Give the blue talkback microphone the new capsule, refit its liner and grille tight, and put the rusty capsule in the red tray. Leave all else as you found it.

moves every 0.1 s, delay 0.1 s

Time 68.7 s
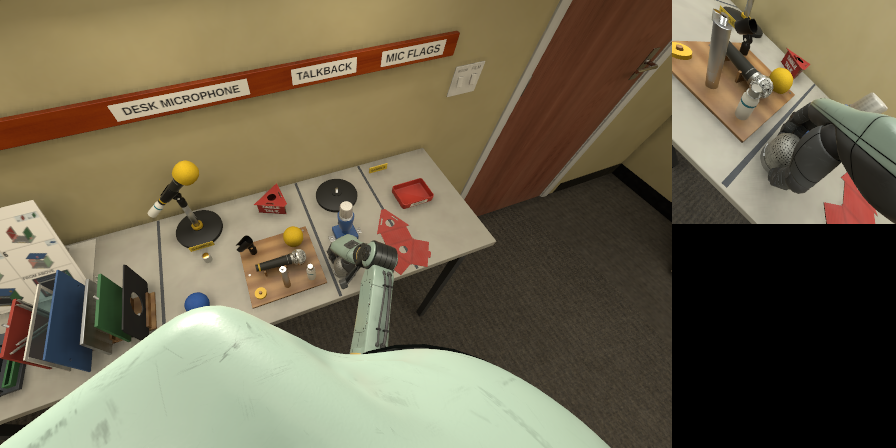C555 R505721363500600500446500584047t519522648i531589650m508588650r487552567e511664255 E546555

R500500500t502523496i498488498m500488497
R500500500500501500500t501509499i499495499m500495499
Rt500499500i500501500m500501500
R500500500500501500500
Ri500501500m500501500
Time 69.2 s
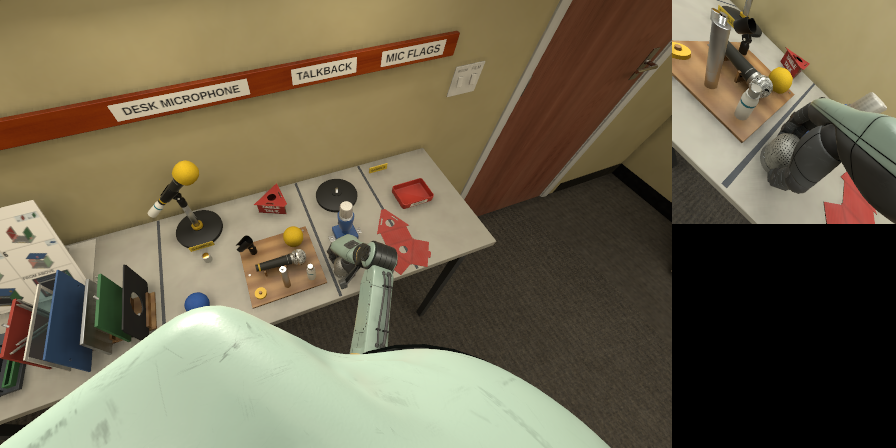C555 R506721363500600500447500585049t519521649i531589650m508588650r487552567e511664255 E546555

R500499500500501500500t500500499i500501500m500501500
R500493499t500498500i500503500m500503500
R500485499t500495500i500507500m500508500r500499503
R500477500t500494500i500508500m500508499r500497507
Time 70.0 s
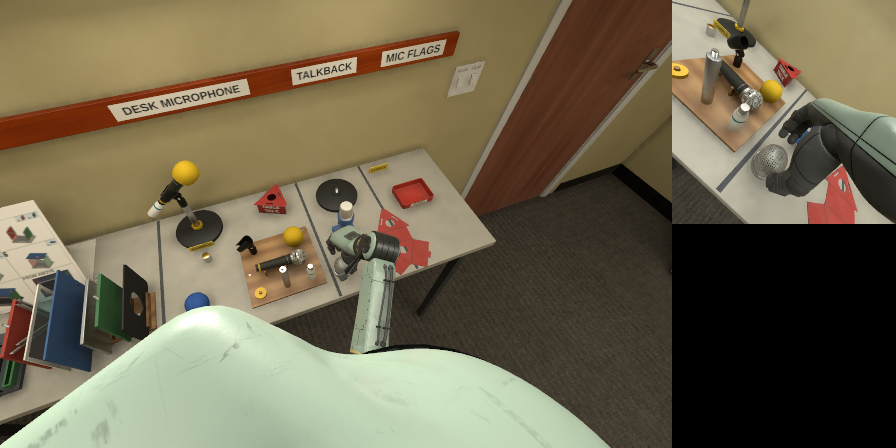C555 R505707363500600500448500586065t519514648i531598650m508598650r487549575e511664256 E546555

R502458524t500501500r500500502
R503459528r500500501
R504461529499501501500
R504471526497508506500
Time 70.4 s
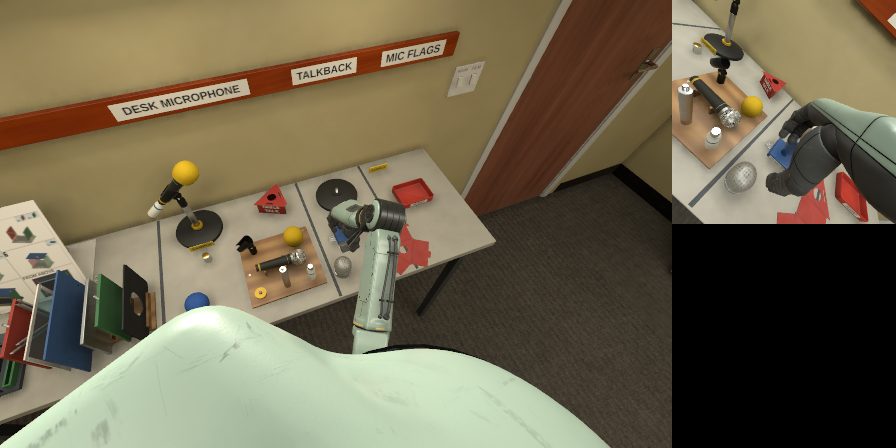C555 R507686374500600500448500586065t519514648i530598650m508598650r487548579e514659274 E546555

R504481522495516511500
R505489518494520514500
R505494515495522515500
R505498513497523516500
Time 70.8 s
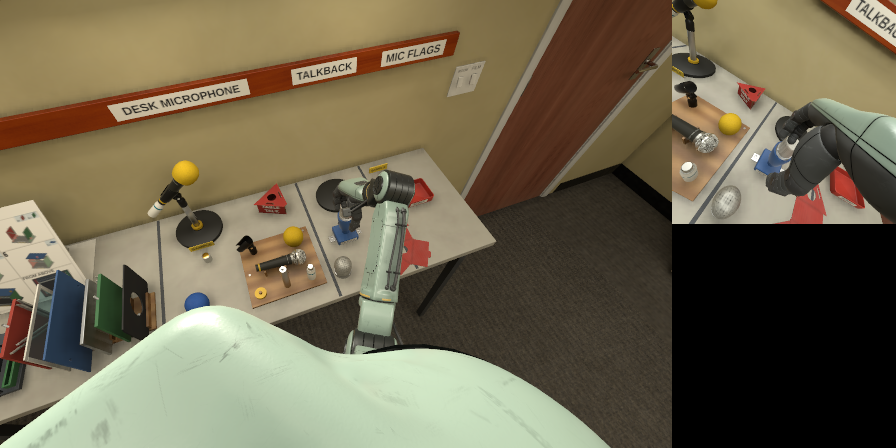C555 R508678383485599494467500594065t519515648i530598650m508598650r487548579e516656281 E546555

R505500511498523517500
R504502510499523517500
R504503509501523517500
R504504509503523517500
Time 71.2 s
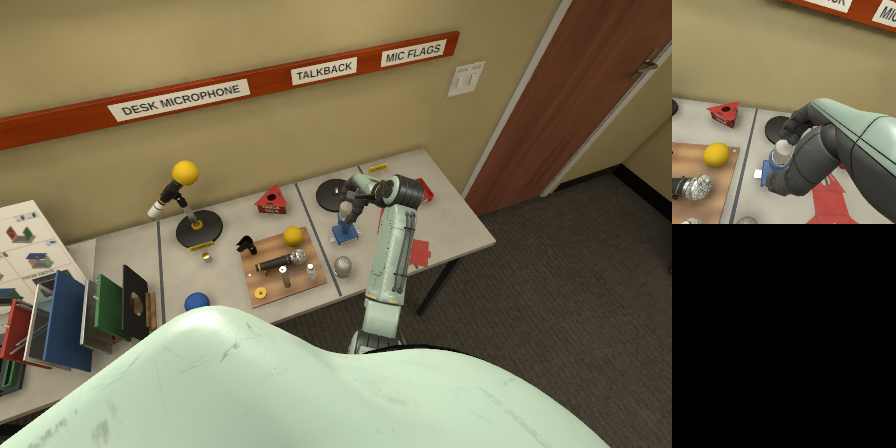C555 R509677388459591501502500600065t519515648i530598650m508598650r487548579e517657279 E546555

R503505508504523516500
R502506508505523516500
R502508507507523516500
R501513505508523515500
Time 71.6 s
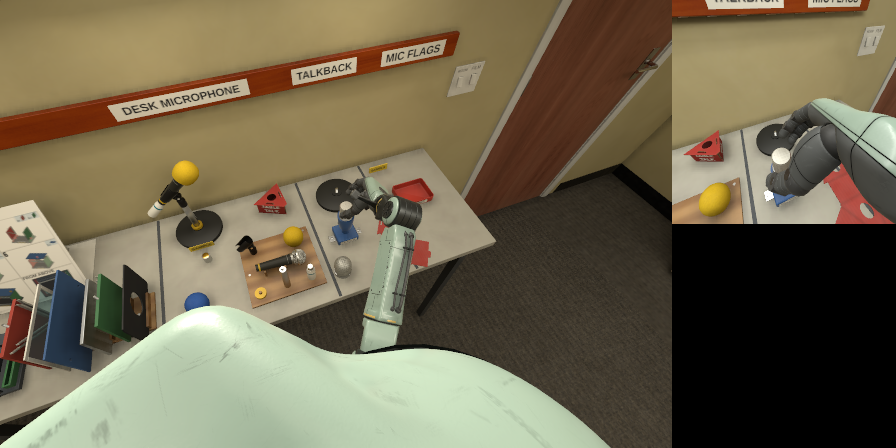C555 R510679394439575527541500591065t519515648i530598650m508598650r487548579e514661267 E546555

R500517503509522513500
R500518501508517509500
R499518499506511506500
R499514500503506503500
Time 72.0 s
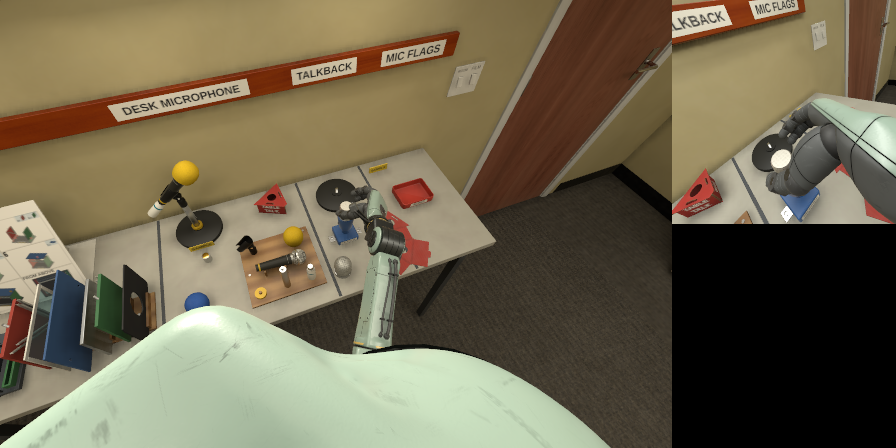C555 R510685397439560551564500577064t519515648i530598650m508598650r487548579e512663258 E546555

R500510500
hold
R500502500
hold
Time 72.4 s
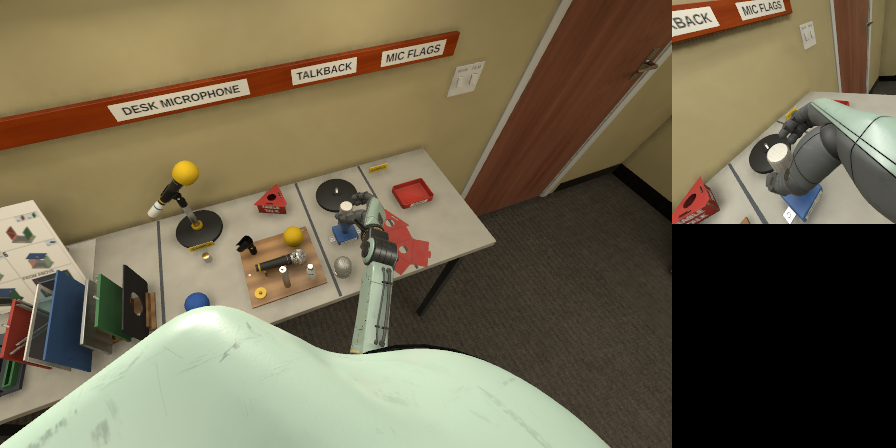C555 R510689397440557556568500574064t519515648i530598650m508598650r487548579e511664256 E546555

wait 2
Rt500504500i500496500m500496500
Rt500505500i500495500m500495500
Rt500505500i500495500m500495500
Rt500504500i500495500m500495500
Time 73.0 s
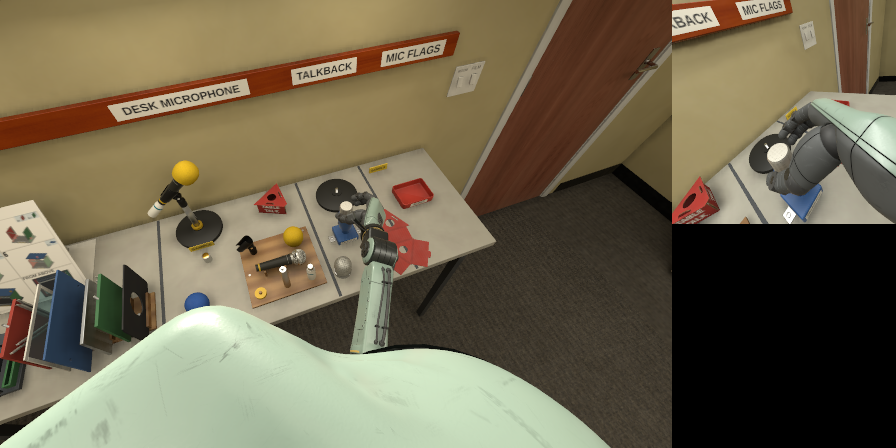C555 R510689397440557556568500574057t519518648i530594650m508594650r487548579e511664256 E546555

Rt500504500i500495500m500495500
Ri500495500m500495500
Rt500503500i500495500m500495500
Rt500504500i500495500m500495500
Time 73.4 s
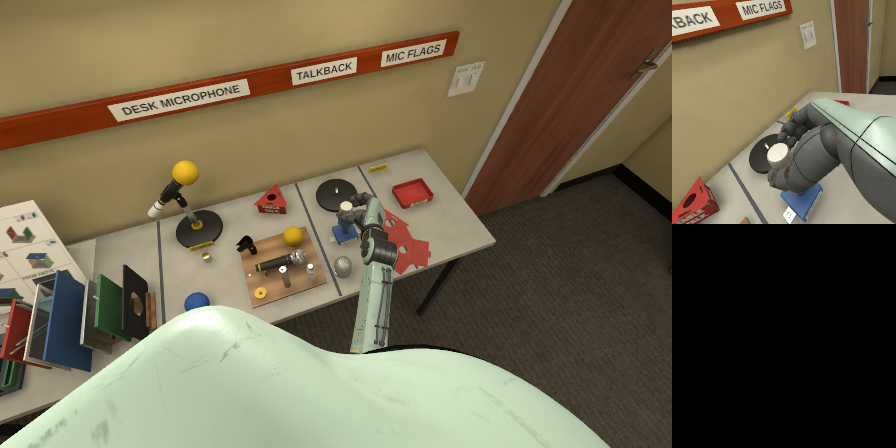C555 R510689397440557556568500574048t519522648i530589650m508589650r487548579e511664256 E546555

Ri500495500m500495500
Rt500504500i500495500m500495500
Rt500504500i500495500m500495500
Rt500499500i500495500m500495500
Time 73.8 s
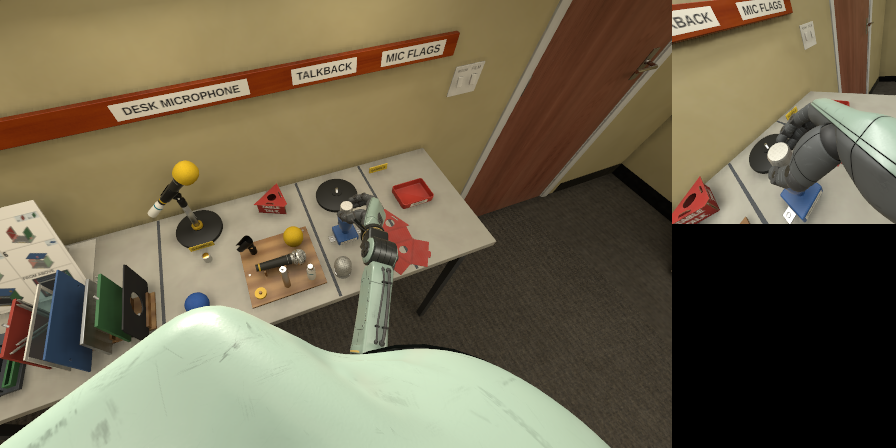C555 R510689397440557556568500574039t520525649i530583650m508583650r487548579e511664256 E546555

Rt500501500i500499500m500499500
Rt500506499i500499499m500498499r500500499
Rt501509499r500500496
Rt500509499i500497500m500497499
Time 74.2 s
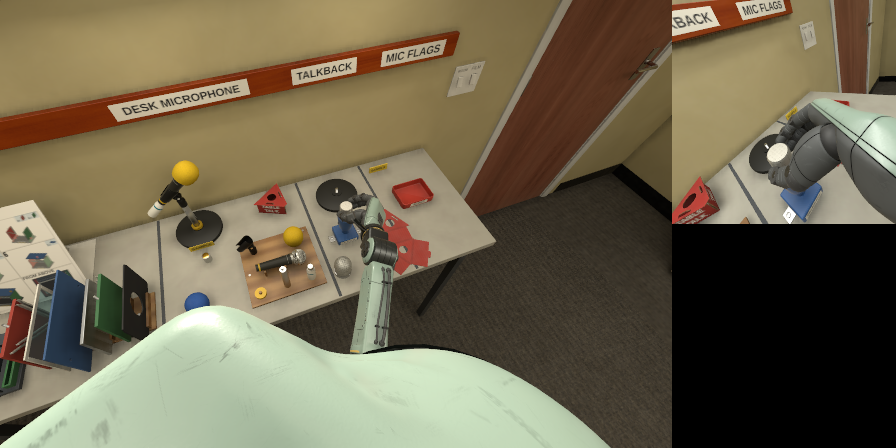C555 R510689397440557556568500574037t520525649i531581650m508581650r487548579e511664256 E546555

R500497500t500507499i500496500r500500496
R500490500m500496499r500500497
R500481500r500500497
R501473500r500501497
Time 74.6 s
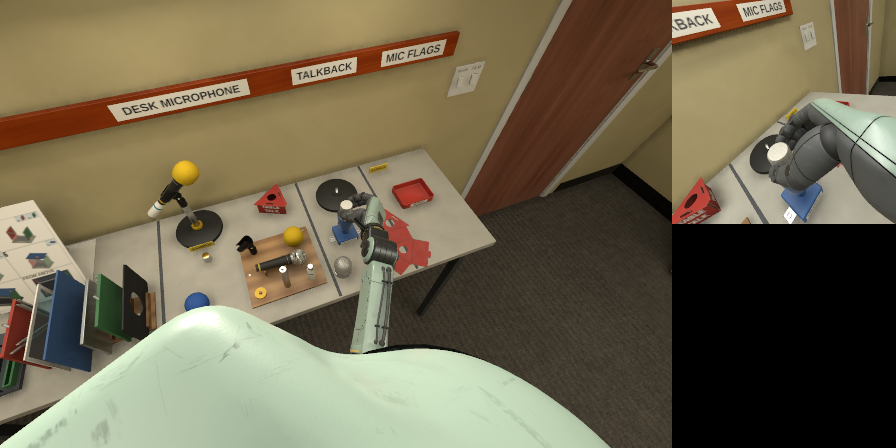C555 R510687397440557556568500574035t519527649i531581650m508581650r487549574e511664256 E546555

R507474507
R517482519499500500500r500501497
R524498527
R527518529
